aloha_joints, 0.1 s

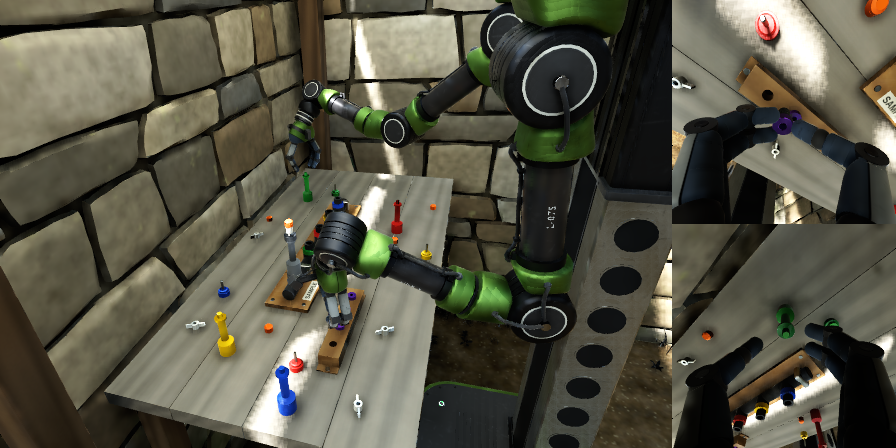R joints 27 42 62 40 -95 106, 678 -441 933, 0 0 -100, -58 -81 0, 46, tips 0 -32 145, 12 31 147, -12 31 147. L joints 9 -14 130 35 -94 126, 391 204 878, 0 1 -100, 57 -82 -1, 12, tips 0 16 129, 12 -13 131, -12 -13 131. Torso joints 620. Base. Camera 176 835 1476, 26 -83 -50, -96 -27 -5
[0.148, -0.245, 2.261, 0.608, -1.642, 2.191, 0.09, 0.000, 0.016, 0.129, 0.012, -0.013, 0.131, -0.012, -0.013, 0.131, 0.463, 0.733, 1.088, 0.692, -1.662, 1.849, 0.36, 0.000, -0.032, 0.145, 0.012, 0.031, 0.147, -0.012, 0.031, 0.147, 0.620, 0.000, 0.000, 0.000]

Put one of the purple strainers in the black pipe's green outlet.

[-0.062, -0.174, 2.297, 0.511, -1.635, 2.414, 0.00, 0.000, 0.013, 0.128, 0.012, -0.011, 0.130, -0.012, -0.011, 0.130, 0.463, 0.734, 1.086, 0.692, -1.661, 1.848, 0.36, 0.000, -0.032, 0.145, 0.012, 0.031, 0.147, -0.012, 0.031, 0.147, 0.621, 0.000, 0.000, 0.000]
